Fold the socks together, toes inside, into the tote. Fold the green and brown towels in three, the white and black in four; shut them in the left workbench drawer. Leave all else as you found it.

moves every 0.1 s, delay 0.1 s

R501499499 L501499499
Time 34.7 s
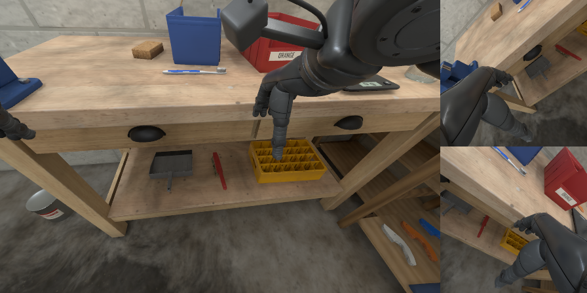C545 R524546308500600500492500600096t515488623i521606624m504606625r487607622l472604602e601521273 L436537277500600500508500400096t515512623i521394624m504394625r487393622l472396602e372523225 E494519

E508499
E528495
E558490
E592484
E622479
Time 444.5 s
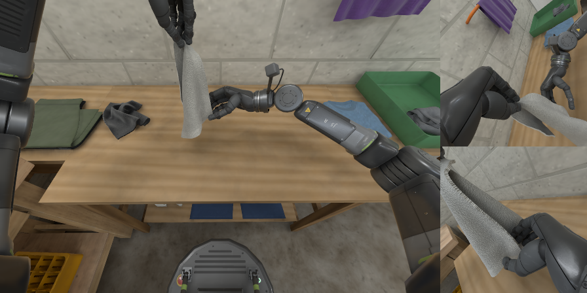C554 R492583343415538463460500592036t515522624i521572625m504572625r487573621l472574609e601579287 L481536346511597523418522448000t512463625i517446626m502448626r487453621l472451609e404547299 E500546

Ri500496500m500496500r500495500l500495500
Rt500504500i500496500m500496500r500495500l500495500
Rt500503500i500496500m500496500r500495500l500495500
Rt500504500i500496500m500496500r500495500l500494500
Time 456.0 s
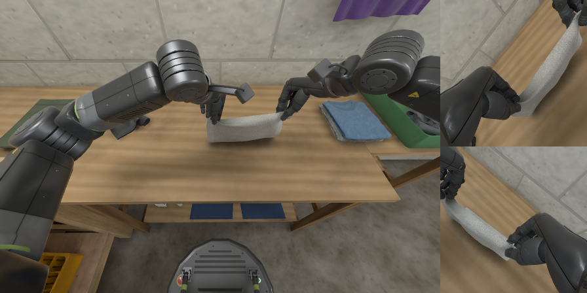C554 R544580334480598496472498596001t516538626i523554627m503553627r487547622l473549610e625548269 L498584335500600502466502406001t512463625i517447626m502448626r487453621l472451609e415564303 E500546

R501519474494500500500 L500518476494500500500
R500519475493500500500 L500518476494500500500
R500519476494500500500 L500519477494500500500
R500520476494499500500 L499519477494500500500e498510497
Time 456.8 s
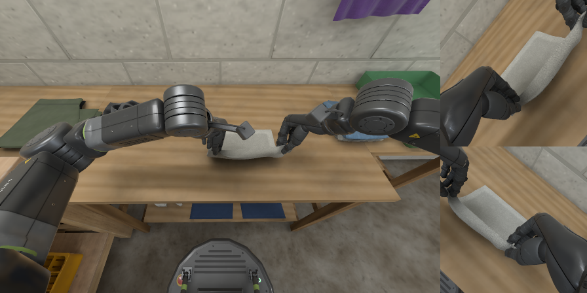C554 R545594316480596482472512595001t516538626i523554627m503552627r487547622l473549610e629550261 L498598318500599487466488407001t512463625i517447626m502448626r487453621l472451609e414572300 E500546

R500502497499500500500
L499499499
L499499499
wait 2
R500497505498500499500 L500498503497501500500
R500496512496500498500 L500497508495501499500
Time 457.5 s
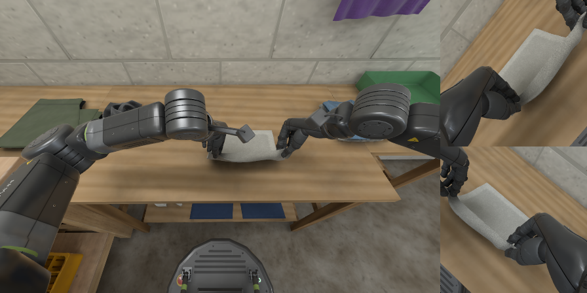C554 R545595315480596481472513595001t515538626i523554627m503552626r487547622l473549610e630551260 L498599316500599486466487407001t512463625i517447626m502448626r487453621l472451609e414573300 E500546

R500495520493500496500 L501496514492500499500m502511495
R500495524491500495500 L501496518490500499500
R500496527490500495500 L501497520488501499500
R500498527490500495500 L500498521488501499500t507465485i502519492
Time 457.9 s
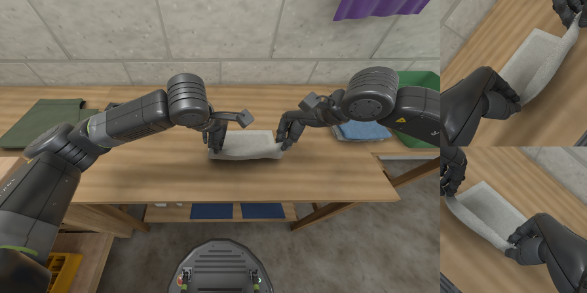C554 R546594321484595473472522594000t515538626i523554627m503552626r487547622l473549610e626550268 L499598321501597477465478409001t512463626i517447626m502449627r487453621l472451609e416573301 E500546

R500501526490500495500 L500501522489500500500
R500504526490499495500 L500503523490500500500
R500507526490499496500 L500506523490500500500
R500509525490499496500 L500507523490500499500t504465484
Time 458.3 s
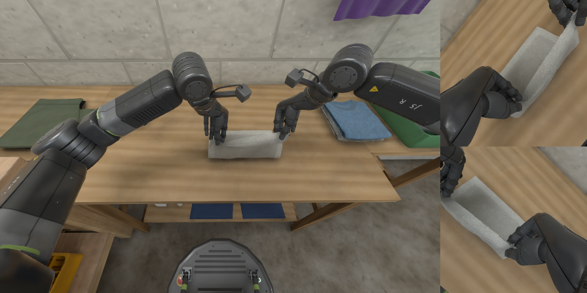C554 R546595331490591460474537589000t515538626i523554626m503552626r487547622l473549610e618549278 L500598329501592462464464414000t514463626i523447626m502449627r487453621l472451609e419572302 E500546

R499510524491500496500 L500508523489500499500
R499511523491499496500 L499509522490500500500
R499514523492498496500 L498512520490500500500
R500516521492498496500 L498514518491500500500
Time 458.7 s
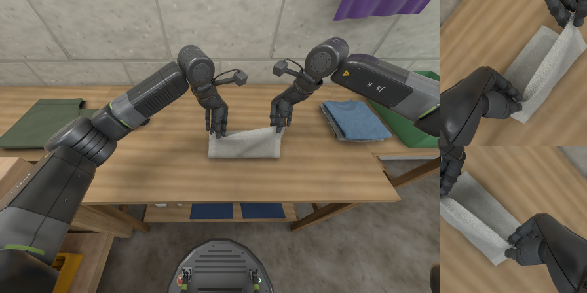C554 R547599341495585448475549583000t515537626i523554626m503552626r487547622l473549610e609550288 L500602337501586448464452420000t515463626i523447626m502449627r487453621l472451609e425571304 E500546

R499518520492498496500 L498515517491500500500
R499519519492498496500 L499516516492500500500
R499521516493498497500 L499517515493500500500
R499521513495499499500 L499517512494500500500
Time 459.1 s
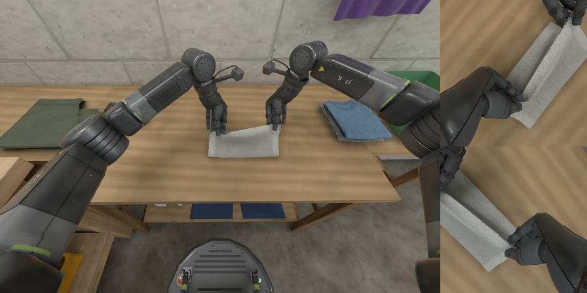C554 R547606348500579438475560576000t515537626i523553626m503551626r487547622l473549610e598553295 L500607344501579438464443427000t515463626i523447626m502449627r487453621l472451609e432571305 E500546

R500517509496500500500 L499514509496500500500
R500512506 L499510505498500500500
R499506502499500499500 L499505502
hold
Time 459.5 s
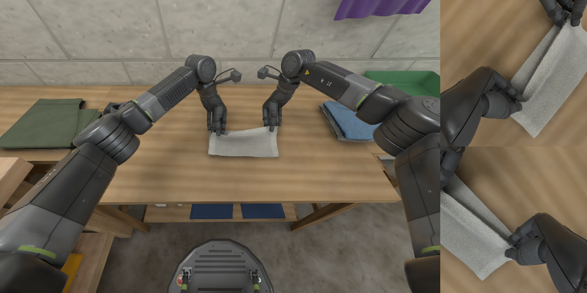C554 R547613352501574433475565572000t515537626i523553626m504551626r487547622l473549610e591556299 L500613348501574433464438431000t515463626i523447626m502449627r487453621l472451609e438572305 E500546

L499499499
hold
hold
R500499500t503531486i497485493m501494496r500502500l499502500 L499499500t504469486i496516493m502508495r500498501l500498500
R500498501t501514493i498497497m501503498r500508500l498509501 L499499501500499499500t502485494i498503498m502498498r500491501l499492501
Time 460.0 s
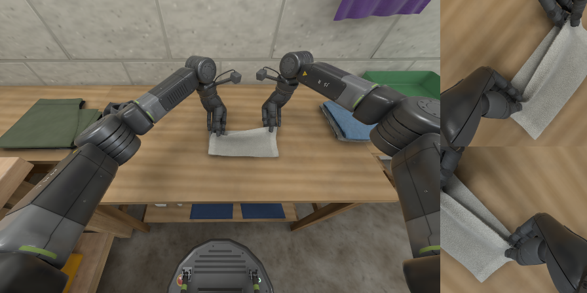C554 R547613353502574433476565572000t515537626i523553626m504551626r487547622l473549610e591556299 L500614348501574433464438430000t515463626i523447626m502449627r487453621l472451609e438572305 E500546

R500498501t500495498i499512500m500512500r500518500l498521501 L499498501t501505498i499488500m501487499r499484501l499482501
R499498501t500488499i499514500m500516500r499519500l500522500 L499498501t502512499i503485500m501488499r500483500l500481500
R499499501t500485500i499515500m500515501r500514500l502513499 L498498501t501515499i501484499m500485499r501488500
R499499501t500489500i500507499m500508500 L499498501t500511500i500492499m500492500r501492499l501493499
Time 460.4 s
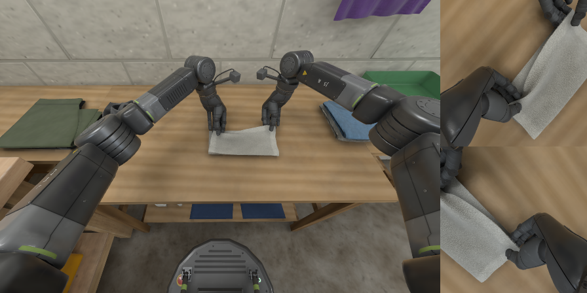C554 R547613354502574433476565572012t515535624i521562626m504561625r487562622l471566611e590556300 L499614349502574433464438430012t515465624i521438626m504439625r486439622l471436610e438572305 E500546

R500498501t500496500m500502500l501500499 L499498501t500504500i500498499m500496500
R500498501i500499500 L499499501i500502500r500498500l501499500
R499498501 L499499501t500499500
R499499501t500501500 L499499501t500499500i500501500
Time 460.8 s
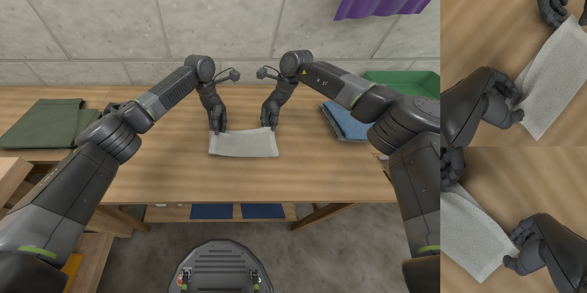C554 R547613354502574433476565572029t515525624i521569625m504569625r487568622l473570609e589556300 L499613350502574433464438430030t515476624i521431625m504431625r487431621l472429609e439571306 E500546

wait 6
R499498499
hold
hold
R499498504502501501500 L499497504501499500500
R498496510503501501500 L499496510503499501500
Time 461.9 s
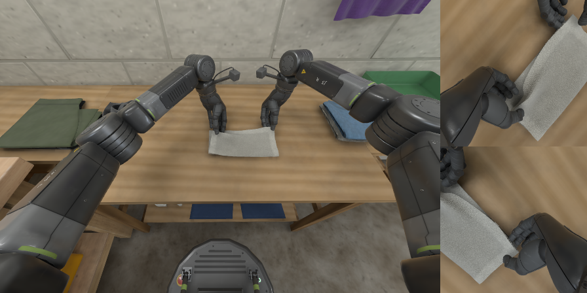C554 R547613355502574433476565572028t515525624i521568625m504569625r487568622l473570609e588556300 L499613351502574433464438430028t515475624i521432625m504431625r487431622l473429609e439571306 E500546

R498494514505500501500 L499493514505500501500
R498491513506500500500 L499491514507500501500
R500487510508500500500 L499487510508500500500
R499484505508500500500 L499484505508500500500
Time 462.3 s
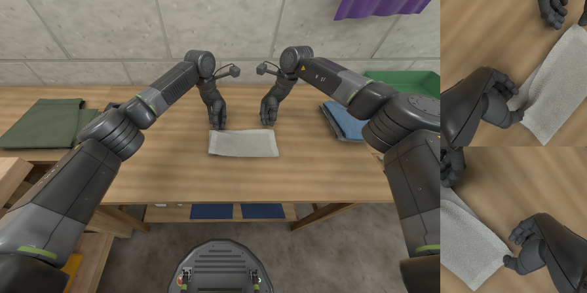C554 R546612360501578437475561575028t515525624i521568625m504569625r487568622l472570609e587555301 L499612355502578437465442427028t515475624i521432625m504431625r487431622l473429609e441568306 E500546

R500480502508500500500e509488496 L500480502508500500500e492490501
R499478501507500500500 L500477501508500500500e492489501
R500474501507500500500 L499474501507500500500e492488502
R499473500507500500500 L499473500507500500500
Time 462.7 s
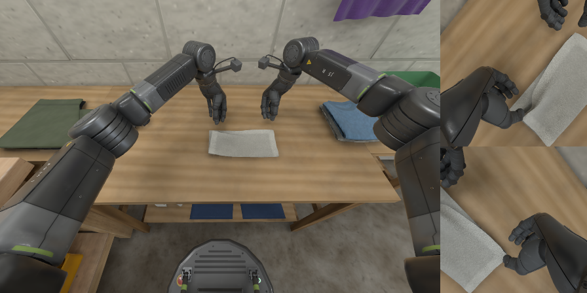C554 R546606362501584446476553581028t515525624i521568625m504569625r487568622l472570609e590551300 L499606358502584446465450421028t515475624i521432625m504431625r487431622l473429609e438565307 E500546

R499475499506500500500 L499476500506500500500
R500480499505500500500 L499481499504500500500
R500489498 L499489498502500500500
hold
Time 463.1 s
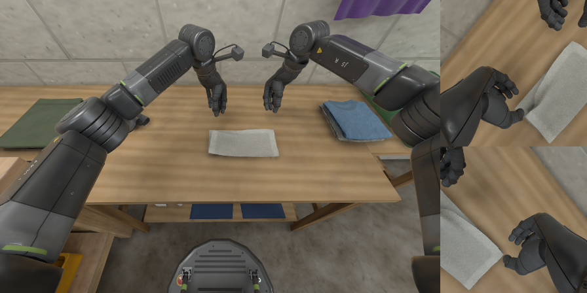C554 R546597363501588452475546585028t515525624i521568625m504569625r487568622l472570609e594547298 L499597358501588452465456417028t515475624i521432625m504431625r487431622l473429609e435562307 E500546

R499498499
hold
hold
R504497496501501501500t500494500i500506500m500506500r500507500l500507500 L498499497502503499500t500506500i500494500m500494500r500493500l500494500
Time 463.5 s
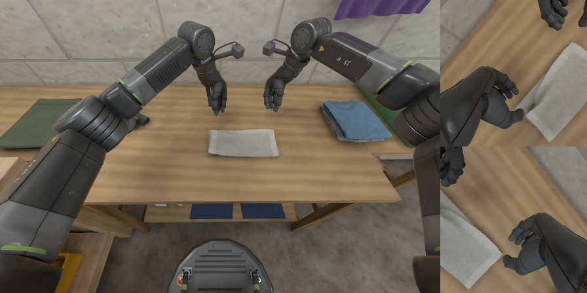C554 R546596363501588453475546586028t515525624i521568625m504569625r487568622l472570609e594547298 L499596358501588453465456417028t515475624i521432625m504431625r487431622l473429609e435561307 E500546

R510495493502501502500 L497498495504507497500t500512500i500488500m500488500r500488500l500490500
R517492490503501502500l500505500 L496498493506510495500t500515500i500485500m500485500r500487500l500488500
R521490488504501502500 L496498491507513493500r500490500
R523489487505502503500 L494499491508514493500l500495500
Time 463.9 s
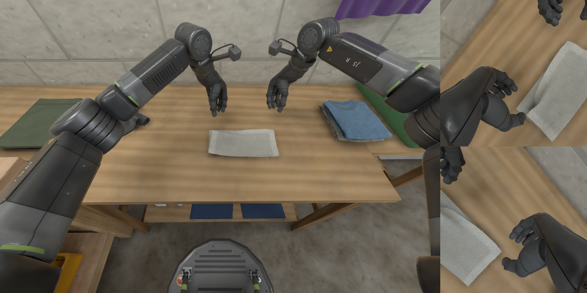C554 R550595361499589455475543587039t515520624i521574625m504574625r487575622l472577609e599547295 L498596357501590457458461418049t515485624i521421625m504421625r487421622l473420609e431563306 E500546

R524489487505502503500 L494499491509514493500l500496500
R524489487505502503500 L494499491509514492500
R524490487504501503500 L494500490509515492500
R523490487504501503500 L493499491508515492500
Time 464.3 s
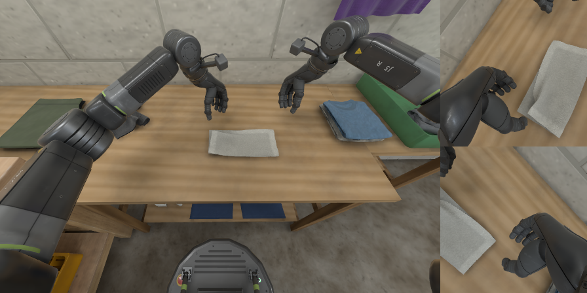C554 R559591357494592461476536590040t515519624i521574625m504575625r487575622l472577609e609547287 L497596355503594467440475424060t515491624i521416625m504416625r487416622l472413609e423568304 E500546

R523490487504501503500 L494499491508515493500
R523489487505502503500 L494499491508514493500
R524489487505502503500e519498477 L494499490509514493500
R524489487505502503500e518497476 L493499491509514493500
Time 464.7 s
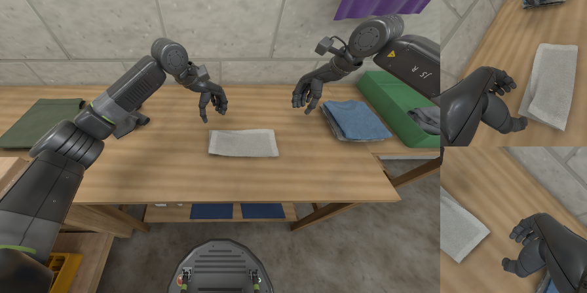C554 R568588352490594467476530592040t515519624i521574625m504575625r487575622l472577609e618547278 L495596352506597477424490436060t515491624i521416625m504416625r487416622l472413609e416573301 E500546

R524489487504502503500 L493499491509515492500
R523490487504502503500 L493500491508515492500
R523490487504501503500 L494500491508515492500
R524490487505501503500 L493499492508514493500
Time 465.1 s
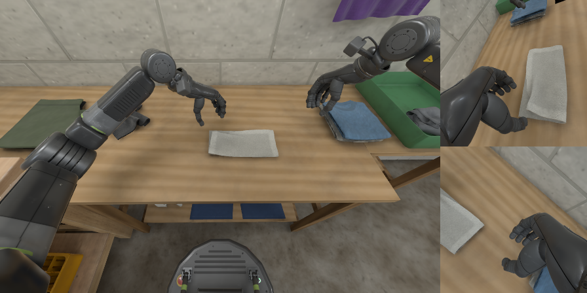C554 R577584348485595473478523595040t515519624i521574625m504575625r487575622l472577609e625547269 L493597350513598487413505451060t515491624i521416625m504416625r487416622l472413609e411578297 E500546

R524490487505501503500 L493499491509514493500
R523489487505502503500 L493499491509514493500
R523489487504502503500 L493500491508515493500
R523489487504502503500 L494500492508515493500
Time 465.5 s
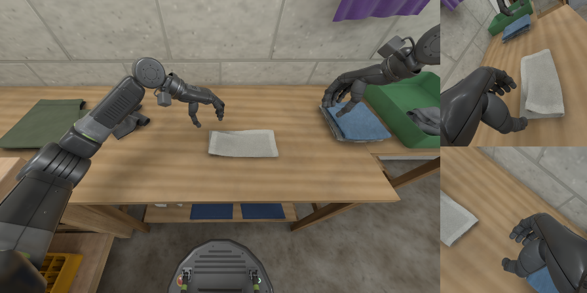C554 R586581344481596480479516596040t515519624i521574625m504575625r487575622l472577609e630548259 L491597347520598495406518470060t515491624i521416625m504416625r487416622l472413609e407582293 E500546

R522490487504501503500 L493500492508514493500
R518492489504501502500 L494500493507511494500
R513493492 L496500494505508495500
L498499497
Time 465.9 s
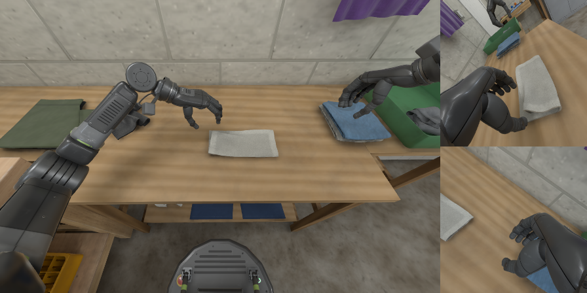C554 R595578340477596485480510597040t515519624i521574625m504575625r487575622l472577609e633548250 L489597344528596501405528490060t515491624i521416625m504416625r487416622l472413609e405585290 E500546

R502497498 L499499499501502499500
R499499499500500500500
L499499499
hold
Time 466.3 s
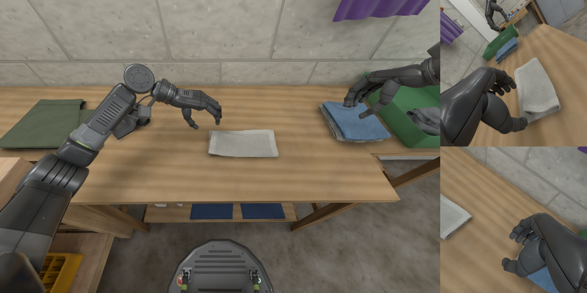C554 R597577339477596486480509598040t515519624i521574625m504575625r487575622l472577609e634548249 L489597344531595502405531495060t515491624i521416625m504416625r487416622l472413609e405586290 E500546

Le494492502
Le489483503
Le485475503
Le486473503
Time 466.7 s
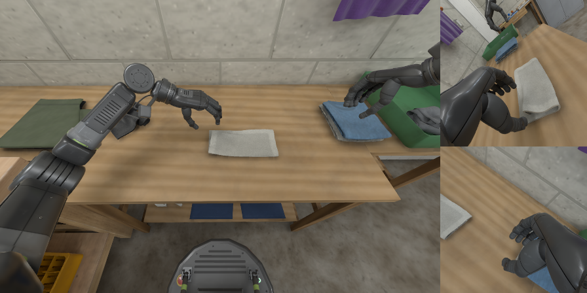C554 R597577339476596486480509598040t515519624i521574625m504575625r487575622l472577609e634548249 L489597344531595502405531495060t515491624i521416625m504416625r487416622l472413609e403583290 E500546

Le487472503
Le489473503
Le491473503
Le493476502
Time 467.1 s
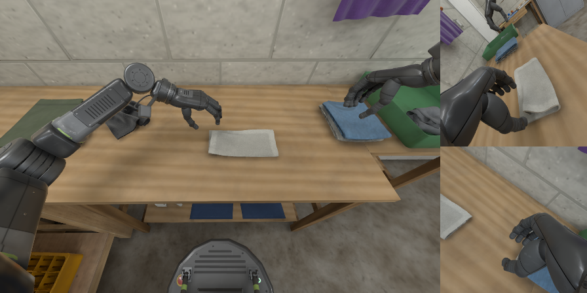C554 R597577339476596486480509598040t515519624i521574625m504575625r487575622l472577609e634548249 L489597344531595502405531495060t515491624i521416625m504416625r487416622l472413609e397573291 E500546

hold
hold
hold
L499505500500501497500
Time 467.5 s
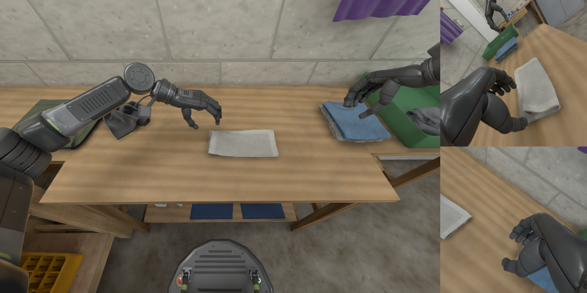C554 R597577339476596486480509598040t515519624i521574625m504575625r487575622l472577609e634548249 L489597344531595502405531494060t515491624i521416625m504416625r487416622l472413609e395567291 E500546

L499511501500501494500
L500518503500501490500
R499498499 L501520504501501487500
L503522503501501486500e504528493
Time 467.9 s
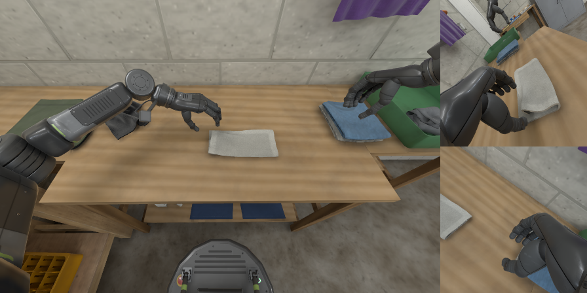C554 R597577339476596486480509598040t515519624i521574625m504575625r487575622l472577609e634548249 L489600345537593501407537495060t515491624i521416625m504416625r487416622l472413609e396572290 E500546

L504520502501501486500
L506518502501501487500
L509515501501501488500
L513512500
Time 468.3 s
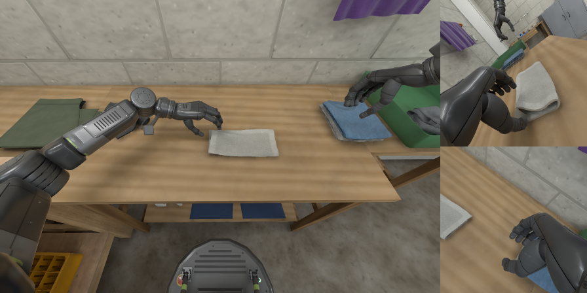C554 R597577338476596486480509598040t515519624i521574625m504575625r487575622l472577609e634548249 L491608346553585501416553497060t515491624i521416625m504416625r487416622l472413609e398582287 E500546

L517508499500501497500
L520504500
L520501500
L516499500
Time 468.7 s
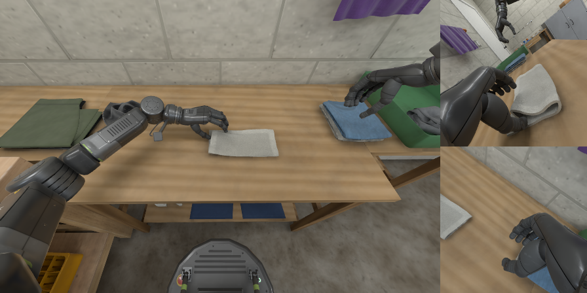C554 R597577338476596486480509598040t515519624i521574625m504575625r487575622l472577609e634548249 L498612346559581501419559498060t515491624i521416625m504416625r487416622l472413609e403587288 E500546

L512498500
hold
L502499499
hold
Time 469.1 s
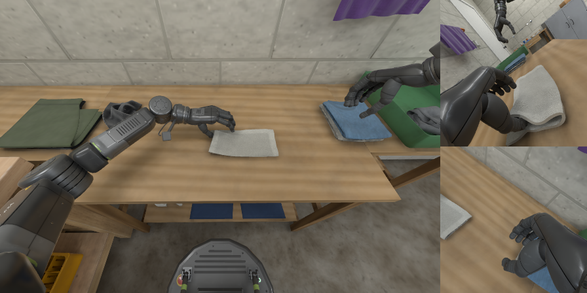C554 R597577338476596486480509598040t515519624i521574625m504575625r487575622l472577609e634548249 L503612346559581501419559498060t515491624i521416625m504416625r487416622l472413609e406588289 E500546

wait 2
L497496501
L495492502
L495490507501499500500e500492504
L498491510e504492506
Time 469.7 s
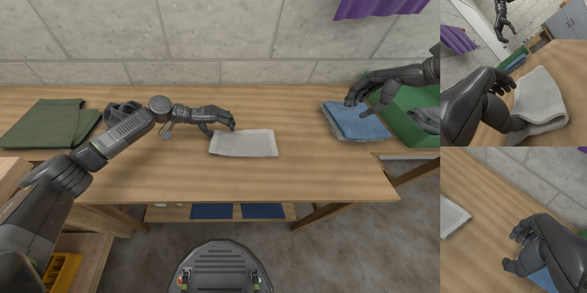C554 R597577338476596486480509598040t515519624i521574625m504575625r487575622l472577609e634548249 L502611347559581501419559498060t515491624i521416625m504416625r487416622l472413609e406587290 E500546

L499493515e509493509
L500495517
L498497518
L498498517500500499500
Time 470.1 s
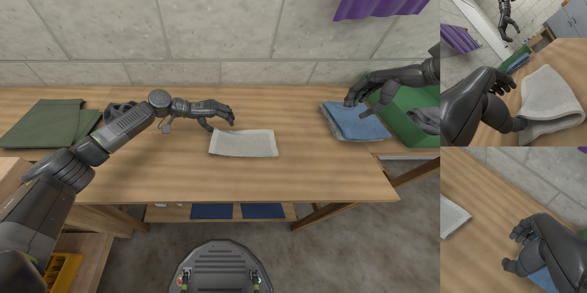C554 R597577339476596486480509598040t515519624i521574625m504575625r487575622l472577609e634548249 L502609352559581502419559498060t515491624i521416625m504416625r487416622l472413609e408585292 E500546

L495499516
L494499516
L492497516
L491497514
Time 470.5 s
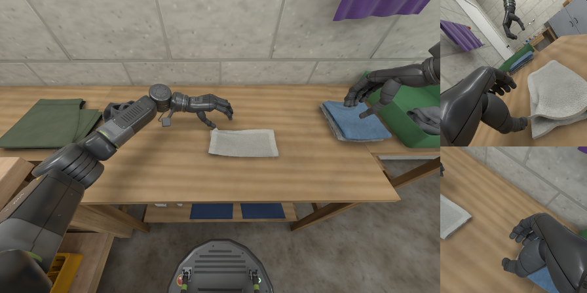C554 R597577339476596486480509598040t515519624i521574625m504575625r487575622l472577609e634548249 L501608359559581502419559498060t515491624i521416625m504416625r487416622l472413609e413584295 E500546

L488496513
L487496511
L488495509
L491496506
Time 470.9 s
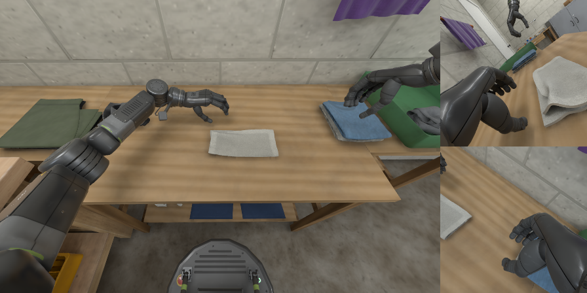C554 R597577338476596486480509598040t515519624i521574625m504575625r487575622l472577609e634548249 L497608364559581502420559498060t515491624i521416625m504416625r487416622l472413609e416582297 E500546

L494498502
hold
hold
L499499499
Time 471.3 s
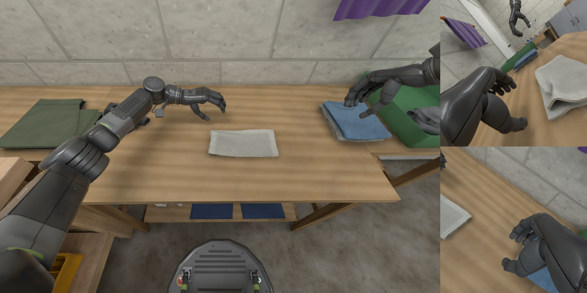C554 R597577338476596486480509598040t515519624i521574625m504575625r487575622l472577609e634548249 L495607366559581502419559498060t515491624i521416625m504416625r487416622l472413609e416581298 E500546

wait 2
L497499495
L494499490
L491500483e480502491
L492500480500500500500
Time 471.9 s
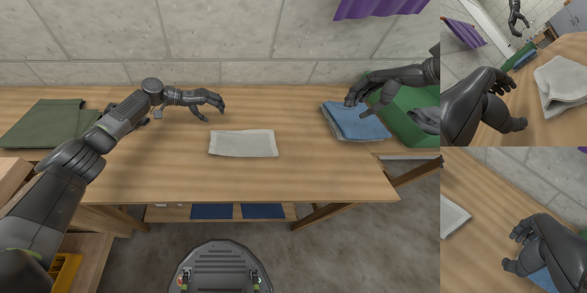C554 R597577338476596486480509598040t515519624i521574625m504575625r487575622l472577609e634548249 L494607364559581502419559498060t515491624i521416625m504416625r487416622l472413609e414582297 E500546

L494501479
L497501480
L499503481
L502504482
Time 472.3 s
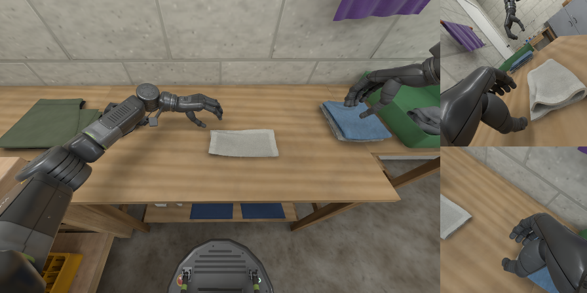C554 R597577338476596486480509598040t515519624i521574625m504575625r487575622l472577609e634548249 L492608357559581502419559498060t515491624i521416625m504416625r487416622l472413609e407583292 E500546

L507506483
L512506486
L517504490
L520501494
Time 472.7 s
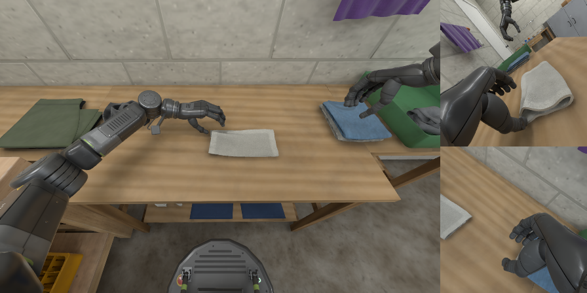C554 R597577339476596486480509598040t515519624i521574625m504575625r487575622l472577609e634548249 L495610351559581502419559498060t515491624i521416625m504416625r487416622l472413609e404586289 E500546

L521499498
L522499499e512497508
L520498499500500500500e511497508
L516497499
